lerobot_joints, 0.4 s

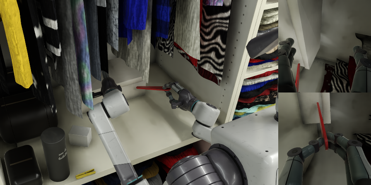R joints 27 11 -37 102 -46 -34 61, 723 -67 101, 98 18 -9, 9 -2 100, 0, tips 0 -8 143, 12 9 145, -12 10 145. L joints 35 0 7 108 -156 52 -16, 780 202 194, 96 -21 -21, 23 6 97, 126, tips 0 73 146, 12 -73 147, -12 -73 147. Torso joints 119. Camera -199 585 910, 70 -39 -60, -46 -89 4
{"right_j1.pos": 26.6, "right_j2.pos": 11.1, "right_j3.pos": -37.0, "right_j4.pos": 102.5, "right_j5.pos": -45.8, "right_j6.pos": -33.7, "right_j7.pos": 60.7, "right_grip.pos": 0, "right_thumb_x.pos": 0.0, "right_thumb_y.pos": -7.9, "right_thumb_z.pos": 142.8, "right_index_x.pos": 11.5, "right_index_y.pos": 9.1, "right_index_z.pos": 145.1, "right_middle_x.pos": -11.5, "right_middle_y.pos": 9.6, "right_middle_z.pos": 145.4, "left_j1.pos": 35.1, "left_j2.pos": 0.1, "left_j3.pos": 7.5, "left_j4.pos": 108.3, "left_j5.pos": -156.3, "left_j6.pos": 51.6, "left_j7.pos": -15.8, "left_grip.pos": 100, "left_thumb_x.pos": 0.0, "left_thumb_y.pos": 73.2, "left_thumb_z.pos": 146.2, "left_index_x.pos": 11.5, "left_index_y.pos": -73.4, "left_index_z.pos": 147.0, "left_middle_x.pos": -11.5, "left_middle_y.pos": -73.3, "left_middle_z.pos": 146.8, "t1.pos": 119.0}

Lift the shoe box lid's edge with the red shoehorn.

{"right_j1.pos": 27.1, "right_j2.pos": 10.5, "right_j3.pos": -36.7, "right_j4.pos": 101.3, "right_j5.pos": -46.4, "right_j6.pos": -32.8, "right_j7.pos": 61.3, "right_grip.pos": 0, "right_thumb_x.pos": 0.0, "right_thumb_y.pos": 8.2, "right_thumb_z.pos": 134.5, "right_index_x.pos": 11.5, "right_index_y.pos": -4.7, "right_index_z.pos": 138.9, "right_middle_x.pos": -11.5, "right_middle_y.pos": -5.1, "right_middle_z.pos": 138.9, "left_j1.pos": 35.1, "left_j2.pos": 0.1, "left_j3.pos": 7.5, "left_j4.pos": 108.3, "left_j5.pos": -156.3, "left_j6.pos": 51.6, "left_j7.pos": -15.8, "left_grip.pos": 100, "left_thumb_x.pos": 0.0, "left_thumb_y.pos": 74.7, "left_thumb_z.pos": 145.3, "left_index_x.pos": 11.5, "left_index_y.pos": -73.5, "left_index_z.pos": 147.2, "left_middle_x.pos": -11.5, "left_middle_y.pos": -74.3, "left_middle_z.pos": 146.3, "t1.pos": 119.0}
